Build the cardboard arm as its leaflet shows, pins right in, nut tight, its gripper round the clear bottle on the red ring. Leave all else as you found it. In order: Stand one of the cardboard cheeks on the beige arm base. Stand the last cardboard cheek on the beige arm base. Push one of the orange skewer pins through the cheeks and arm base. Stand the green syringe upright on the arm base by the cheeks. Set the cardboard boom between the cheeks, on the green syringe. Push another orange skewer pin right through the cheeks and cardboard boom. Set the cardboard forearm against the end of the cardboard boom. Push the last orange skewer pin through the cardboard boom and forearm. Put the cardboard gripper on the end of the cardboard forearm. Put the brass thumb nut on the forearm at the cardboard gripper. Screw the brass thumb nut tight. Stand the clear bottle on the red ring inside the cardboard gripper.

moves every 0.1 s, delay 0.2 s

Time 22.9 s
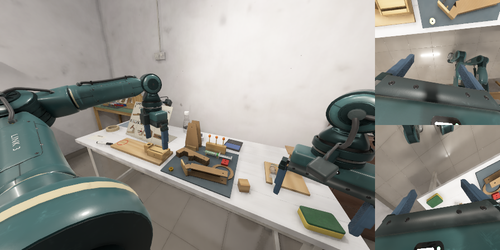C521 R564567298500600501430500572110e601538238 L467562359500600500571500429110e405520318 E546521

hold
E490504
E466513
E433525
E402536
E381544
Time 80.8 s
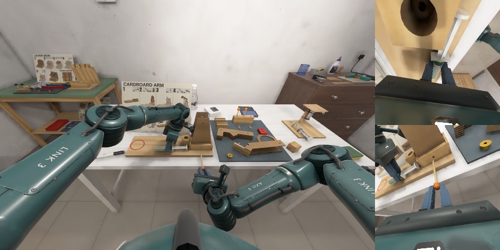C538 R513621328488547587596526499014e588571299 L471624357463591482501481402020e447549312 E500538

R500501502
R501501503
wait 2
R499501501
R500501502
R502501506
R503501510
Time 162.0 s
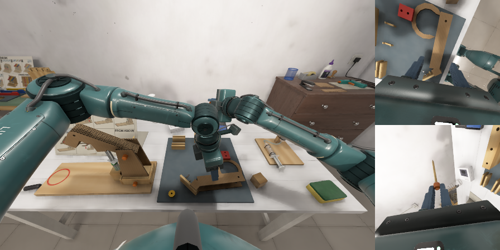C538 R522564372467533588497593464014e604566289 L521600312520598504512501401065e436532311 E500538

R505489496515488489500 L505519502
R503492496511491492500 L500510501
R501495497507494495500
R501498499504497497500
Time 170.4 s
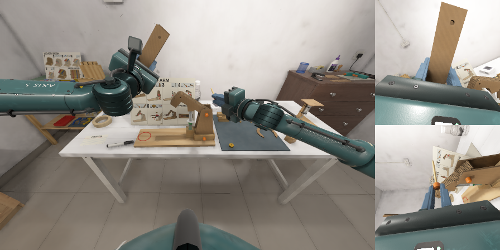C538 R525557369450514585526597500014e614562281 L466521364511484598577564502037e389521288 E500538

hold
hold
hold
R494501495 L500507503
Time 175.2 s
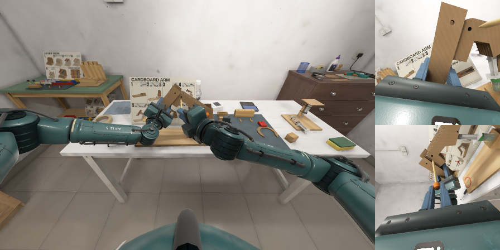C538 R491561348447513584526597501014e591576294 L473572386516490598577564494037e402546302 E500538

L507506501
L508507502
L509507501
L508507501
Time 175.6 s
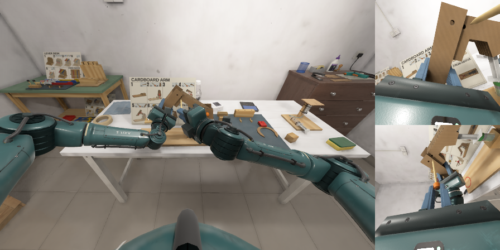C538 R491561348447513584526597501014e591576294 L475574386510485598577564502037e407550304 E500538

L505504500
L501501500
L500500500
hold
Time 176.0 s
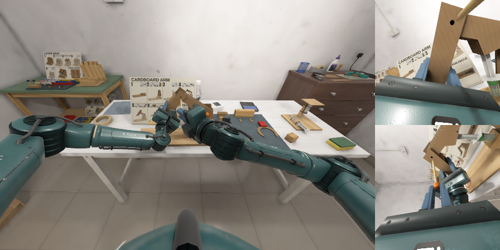C538 R491561348447513584526597501014e591576294 L478576386510485598577564502037e410552305 E500538

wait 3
R500499505499501500500 L501500500
R499498510 L501501500
R499499511500501500500
R499500510
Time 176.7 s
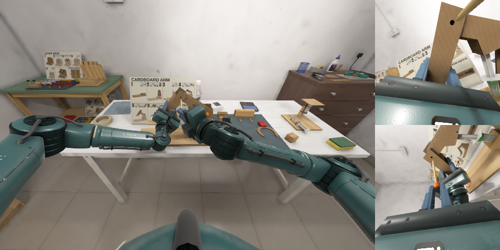C538 R491561348447514584526597500014e591576294 L478576386510485598577564502037e410552305 E500538

R499500509
R499500509
R499500513
R499499517
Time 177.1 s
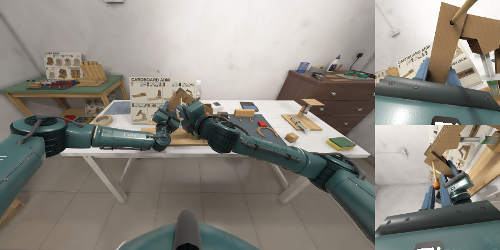C538 R490561353448514584526597500014e590575295 L479577386510485598577564502037e411552305 E500538

R499500520
R499500521
R499500518
R499500514
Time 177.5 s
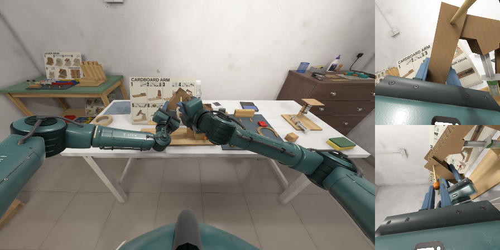C538 R490561360448514584526597500014e589574297 L479577386510485598577564502037e411552305 E500538

R500500508
hold
hold
hold
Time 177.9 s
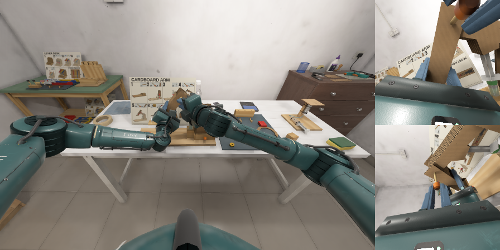C538 R490561366448514584526597500014e587573298 L479577386510485598577564502037e411552305 E500538

R500500502
R500500504
R499500505
R499500506
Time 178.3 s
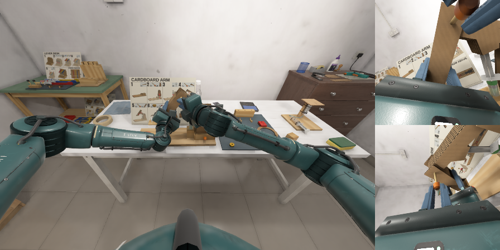C538 R490561367448514584526597500014e587573298 L479577386510485598577564502037e411552305 E500538

R500500506
R500500505
R500500505
R499500506
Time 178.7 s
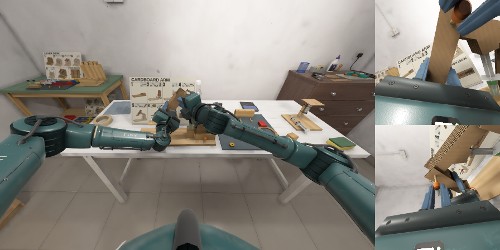C538 R489561369448514584526597500014e587572299 L479577386510485598577564502037e411552305 E500538

R499500506
R500500505
R500499505
R500499505
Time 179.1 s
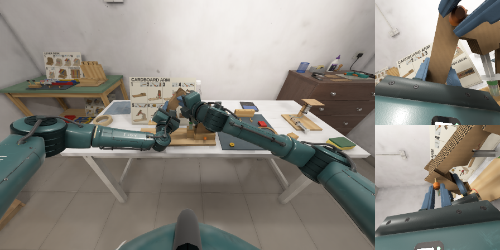C538 R489561372448514584526597500014e586572299 L478577386510485598577564502037e411552305 E500538

R499500506
R499500506
R500500505
R500500505
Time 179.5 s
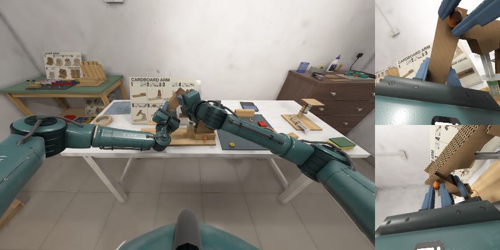C538 R489561374448514584526597500014e585571300 L478577386510485598577564502037e411552305 E500538

hold
hold
R500500499500500500500 L500500500500500500500
hold
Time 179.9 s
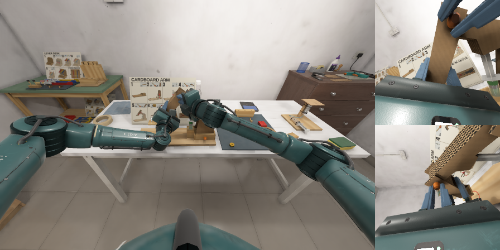C538 R489561376448514584526597500014e585571300 L478577387509486599577564502037e411552305 E500538

hold
hold
hold
hold
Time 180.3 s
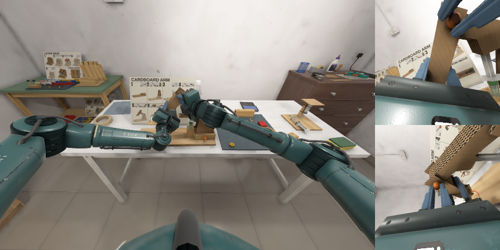C538 R489561376448514584526597500014e585571300 L478577387509486599577564502037e411552305 E500538

R500500502
R500500503
hold
hold
hold
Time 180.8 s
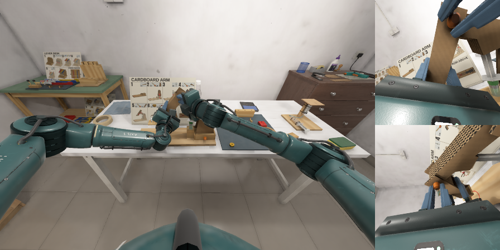C538 R489561376447514584526597500014e584570300 L478577387508486599577564502037e411552305 E500538

hold
R500500500500500500518 L500500499501501500523
hold
L500500499500500500500
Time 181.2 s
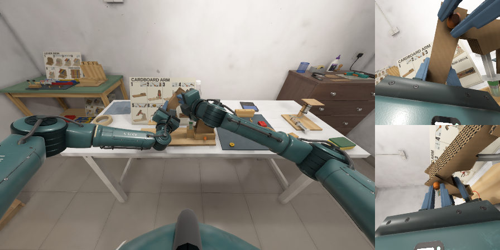C538 R489561376447514584526597500015e584570300 L478577387509486599577564502038e411552305 E500538

L500500500
R500500499 L500500499
R500500491 L499501492
R502501483499501500500 L498503483
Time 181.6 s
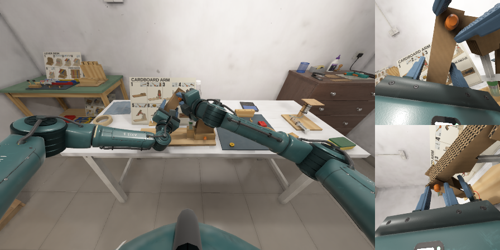C538 R489561376447514584526597500032e584570300 L478577387509486599577564502060e411552305 E500538

R508504477496504502500 L498505472499499500500
R514507476493509504503 L499507464496498499503e492502496
R521510486489514507500 L503510463488495495500e498500499
R527514497485518509503 L508513465481492492493e505503502
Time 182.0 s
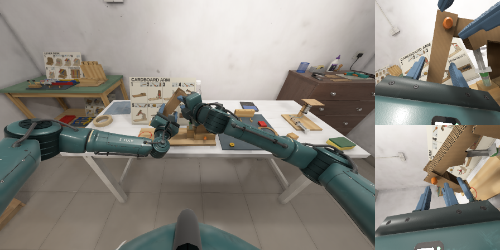C538 R491562368451516585523597495032e587572298 L478579377508487599577563502060e408554304 E500538

R529515502484519509500 L512514468478491491500e511506504
R528516502483520509500 L512514470476491491492e514506505
R527515501483520509500 L513514470476491492500e516505506
R527516501484519509505 L513514470476491492500
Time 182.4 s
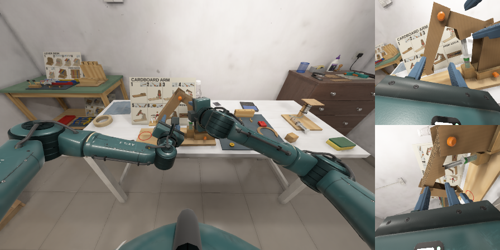C538 R503568366471531591506595469037e586577296 L481584362497516599584554494055e409555304 E500538

R529516501484520509500 L514513469476491491500
R528516500483520509500 L513513468476490491496
R526515500483520509500 L513513468476490492500
R527516500484520509504 L514512469477491492500e518504504
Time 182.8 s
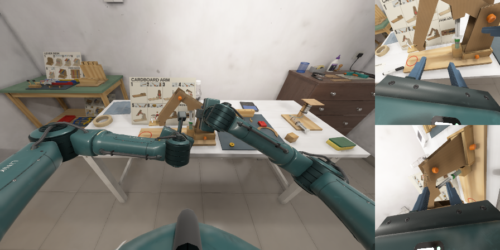C538 R515575367492551586480583448042e583580296 L487590348488551585591539489051e416558306 E500538

R527516499484519509500 L514512468477491491500e516495505
R526515498484519509500 L514511468477491491497e513491505
R526515498484520509500 L515510467476491491507e511492504
R525515498484519509504 L515510467476491491500e509493503
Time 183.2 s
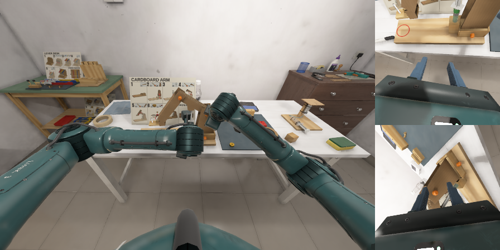C538 R527582366506571570452564440046e581581296 L492595334486579560597523491048e424561308 E500538

R524514497484519509500 L515510467476491491500e506494502
R525514497483520510500 L516509466476491491497e504493502
R525514498483519509500e504492503 L514507470479492492507e502492502
R524515497483519509504e511486504 L512506474482493493500e501498500
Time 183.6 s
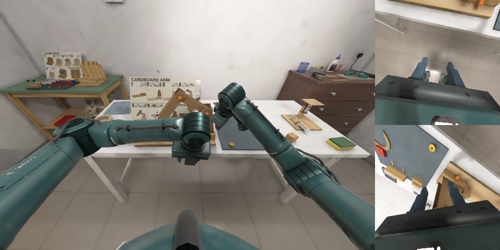C538 R538589365512587547427540445050e578582297 L499599319492596526600508500046e428558309 E500538

R524513497484520509500e513484503 L509504481486495495500e500505500
R524513497484520509500e513485503 L506503487490497497500
R521511498486517508500e512485502 L503502494495498498500
R517509498488515507500e511485502
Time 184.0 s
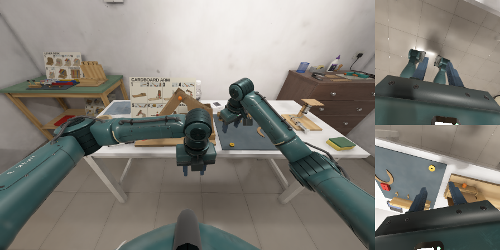C538 R549595364509598520408516463054e582577298 L504602309499600501600501508045e429557310 E500538

R512507498491511505500e508489501 L499500500
R509505499494507504505e505494501
R505502500497503502500
R501500500499501500497
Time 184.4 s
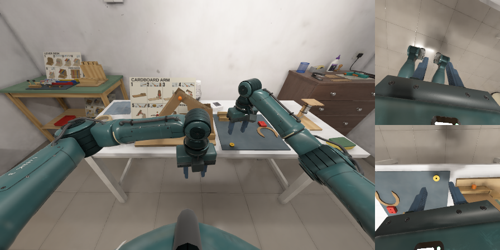C538 R556599363501600502402502481055e586571299 L504602308500600499600500509045e429558309 E500538

R499500500500500500500
hold
hold
hold
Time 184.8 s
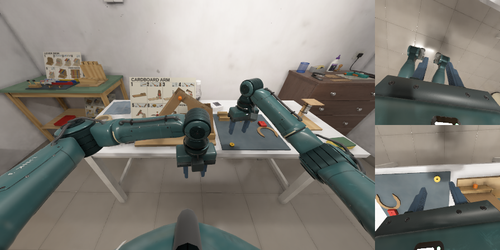C538 R557600363500600500402500483056e587570299 L504602308500600499600500509045e429558309 E500538

Le500493501
L501500500e499480503
Le499471504
Le498468503
Le500467502
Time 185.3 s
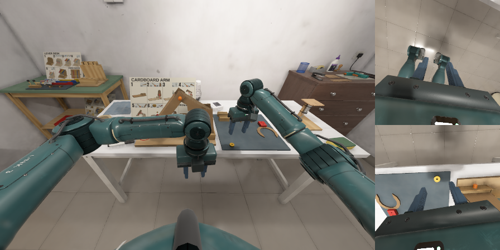C538 R557600363500600500402500483056e587571299 L504602308500600499600500509045e429554310 E500538

Le502466500
Le503478500
L501498500
hold
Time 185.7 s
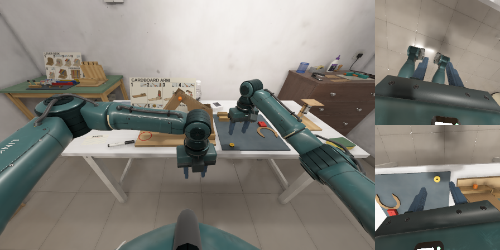C538 R557600363500600500402500483056e587571299 L504602308500600499600500509045e429540311 E500538

L500501500
hold
hold
Le501488499
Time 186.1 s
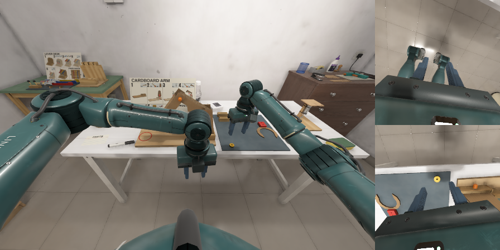C538 R557601363500600500402500482056e587571299 L504603308500600499600500509045e429539311 E500538

Le504474498
L501499499e507468497
Le509468496
Le510468494
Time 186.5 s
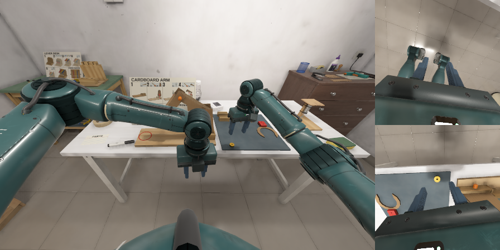C538 R557600363500600500402500483056e587571299 L504603308500600499600500509045e430533310 E500538

Le511468492
Le510474493
hold
R500500500
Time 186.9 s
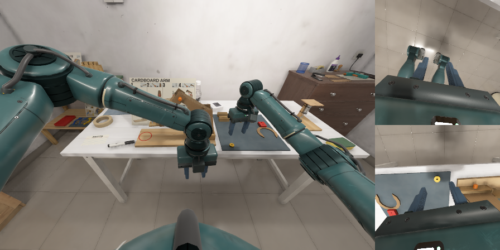C538 R557601363500600500402500483056e587571299 L504603308500600499600500510045e434519308 E500538

hold
hold
hold
B505498498
B514493494
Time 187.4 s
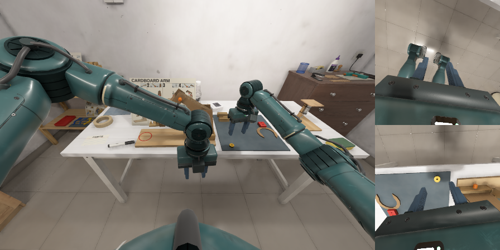C538 R557601363500600500402500482056e587571299 L504603308500600499600500509045e436516307 E500538

B525487490
L502501501500500500500 B535482486
L501500501 B544478483
B550475480
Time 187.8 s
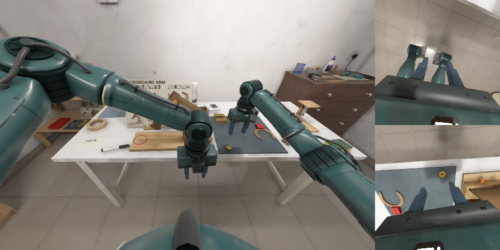C538 R557601363500600501402500482056e586571298 L504603308500600499600500510045e434516305 E500538

B554473478
B556472477
B555472478
B554472478
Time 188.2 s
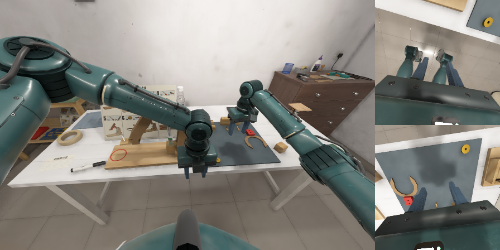C538 R557601363500600500402500483056e585571296 L504603308500600499600500509045e433516303 E500538

B550474480
B543478482
B535483486
B526487490
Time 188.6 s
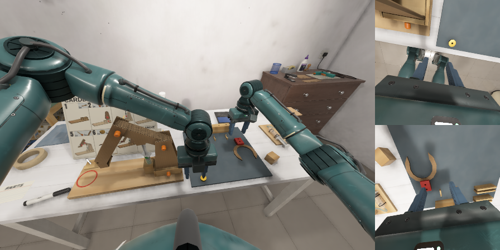C538 R557601363500600500402500483056e585571297 L504603308500600499600500509045e433516304 E500538

B516492493
hold
hold
hold
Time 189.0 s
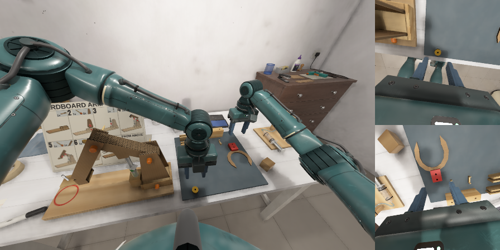C538 R556601363500600500402500482056e586571298 L504603308500600498600500509045e435516306 E500538

hold
hold
hold
R500501500 L500501500
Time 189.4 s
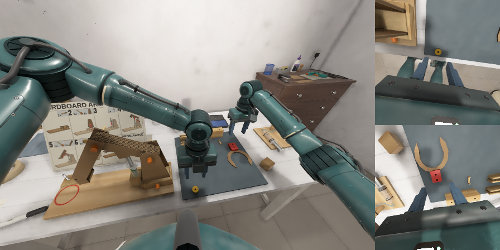C538 R557601363500600500402500482056e587571299 L504603308500600499600500509045e435516307 E500538

R501508500e504500498 L501508500
R502517499e507501496 L503517499
R503525498e507505494 L504525498501500500500
R503529498500501500500 L503530498
R502525499 L502526499
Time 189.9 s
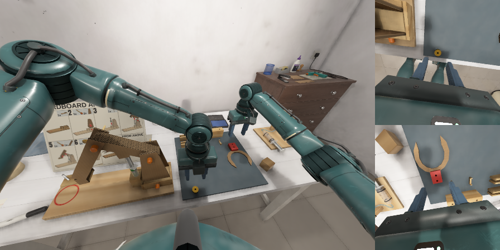C538 R557605363500600500402500482056e588571298 L505607308500600499600500510045e437518308 E500538

R501518500 L501518500
R500509500 L500509500
hold
hold
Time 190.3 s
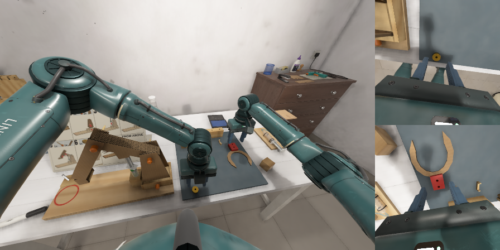C538 R558615363500600500401500483056e589575296 L506617307500600499600500509045e440524310 E500538

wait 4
R499500500
hold
hold
hold
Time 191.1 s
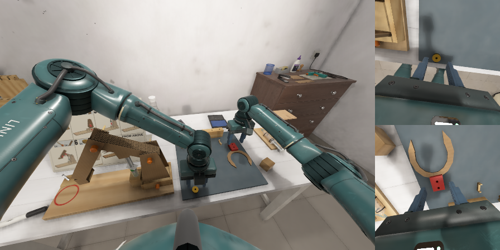C538 R558616362500600500401500483056e589575296 L505618307500600500600500509045e440525310 E500538

R499505501 L499505500
R499511502 L498511500
R499517502501500499500 L498516499
R499520501 L498519499
R500517500 L499516500
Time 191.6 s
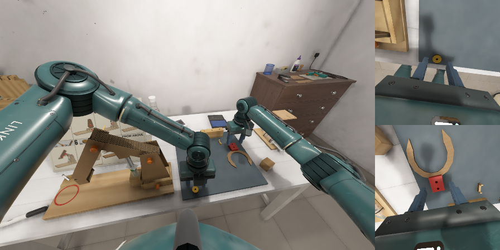C538 R557618363500600500401500483056e588576296 L505620307500600500600500509045e441526310 E500538

R500512500500501500500 L500511500e504505501
R500506501 L500506500e504500500
R500502500
hold
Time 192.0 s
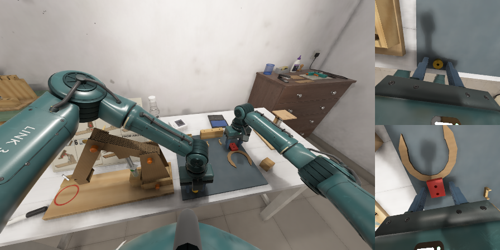C538 R557625363501600501401501484056e587579295 L505627307500600499600500509045e442530311 E500538

R500500500500500500460 L500500500501500500460
R500500500500500500460 L500500500501500500460
R500500500500500500460 L500500500500500500460
R500500500500500500460 L500500500500500500466
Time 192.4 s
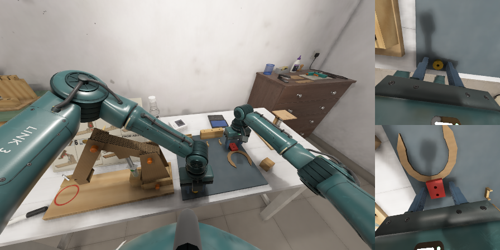C538 R557626363501600501401501484055e587579295 L505628307500600500600500509043e443530311 E500538

R500500500500500500463
hold
hold
hold
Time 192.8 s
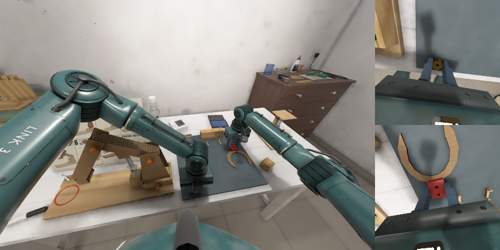C538 R557626363501600501401501484035e587579295 L505628307500600500600500509024e443530311 E500538

R500491500 L500490500
R500480500 L499480500
R497469498500503500500 L496469499500496500500
R493462496500508500500 L491460497499491500500
R485457493500516500500e500485508 L484453496500484500500e476467489
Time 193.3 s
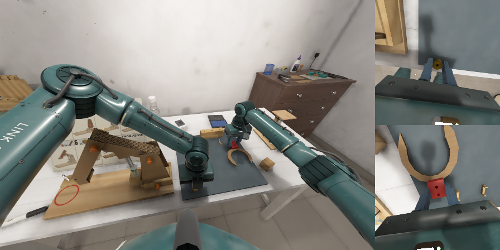C538 R557620363501600501401501485035e588578295 L504622307500600500599500510024e441527310 E500538

R478454489500524500500e501477511 L478451495500478500500e472464485
R476455487499527500500e502472511 L477452494500475500500e469467482
R475455487499527500500e500469512 L476452494499475500500e468469479
R475455487500528500500e498467511 L476451494499475500500
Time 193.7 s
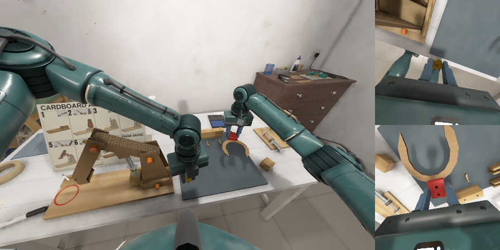C538 R549601359501600502401501513035e588571298 L496601305500600501593499537024e431513306 E500538

R474455487500528501500e496464511 L475450494500475500500
R474455487500528501500e494462510 L475450494500474500500
R475455487500528500500e493459508 L476452494499475500500
R475454487500529500500 L478456495499477500500
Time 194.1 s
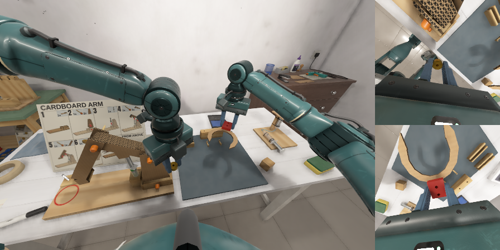C538 R538581354501600501415500552035e588556303 L486579303501600501572499569024e417500295 E500538

R475455487500528501500e489453504 L481462496500480500500
R475455488500528501500e491444499 L486471497500485501500
R476455488500528501500e486447497 L491481497500490501500
R477460489500526501500e484455495 L495491499
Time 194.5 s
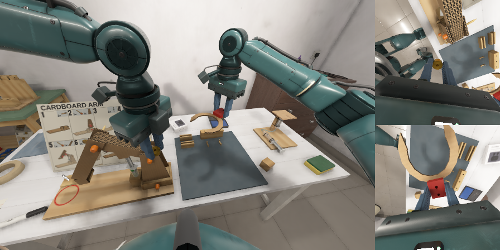C538 R527561348501600501444499583035e583538306 L477561301501600502546498589024e405493282 E500538

R480465490500522500500e484460493
R485474493500516500500e487469493
R490482496500511501500e492478493
R496491498500506501500e496488496
